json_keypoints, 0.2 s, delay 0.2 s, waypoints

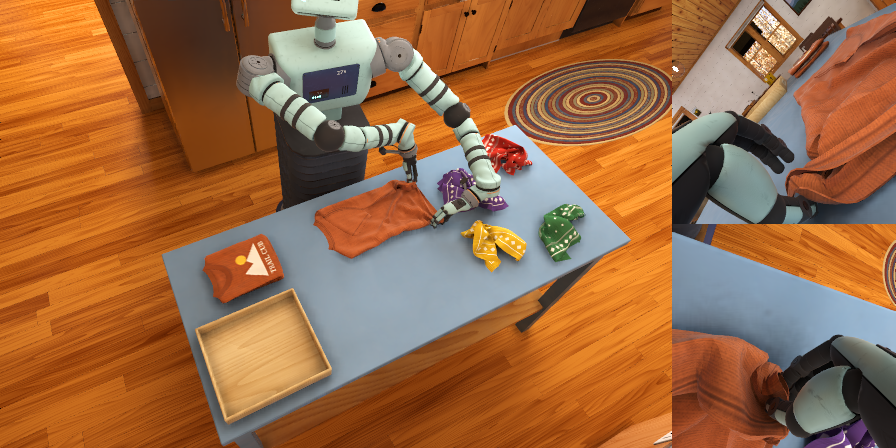R 342 230 878, 72 -9 -69, -51 61 -61, 0, tips 14 37 102, 18 48 105, 3 47 104. L 522 255 862, 9 -41 -91, -20 89 -42, 35, tips 13 -16 104, 18 -64 105, 3 -64 105. Base. Camera 1220 -377 2098, -53 20 -82, 31 95 3
{"right": {"points": [255.5, 240.4, 959.9, 347.3, 223.6, 883.8, 337.2, 235.8, 871.5], "thumb": [13.9, 37.4, 101.8], "index": [18.2, 47.6, 104.7], "middle": [3.5, 47.0, 103.7]}, "left": {"points": [511.4, 303.5, 971.3, 516.5, 279.2, 850.7, 527.7, 230.2, 873.7], "thumb": [13.3, -15.9, 104.4], "index": [17.7, -64.2, 105.2], "middle": [3.3, -63.5, 105.0]}, "base": [0.0, 0.0, 0.000]}

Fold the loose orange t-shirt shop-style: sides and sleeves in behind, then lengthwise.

{"right": {"points": [256.6, 240.0, 960.2, 348.0, 222.9, 883.6, 337.9, 235.2, 871.4], "thumb": [14.9, 47.1, 97.4], "index": [17.3, 38.1, 101.2], "middle": [4.2, 45.3, 102.6]}, "left": {"points": [511.2, 303.2, 973.4, 516.6, 279.3, 852.7, 527.7, 230.1, 875.7], "thumb": [12.8, -15.3, 104.4], "index": [17.2, -63.8, 105.0], "middle": [3.7, -63.3, 104.7]}, "base": [0.0, -0.1, 0.000]}
